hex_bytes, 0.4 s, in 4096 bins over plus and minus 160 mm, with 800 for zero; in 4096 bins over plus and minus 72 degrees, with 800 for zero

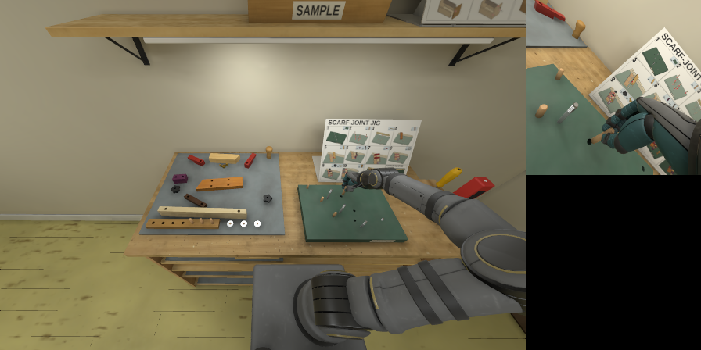R 351 591 447, 0 100 0, 0 0 100, 1, tips 13 32 104, 21 45 106, 5 45 105. Base. Head 0 49. Camera 1543, 0 75 66, 100 0 0

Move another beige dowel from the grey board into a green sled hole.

7EC8068807E084280CFFF800800800800800800800800800800800800800800
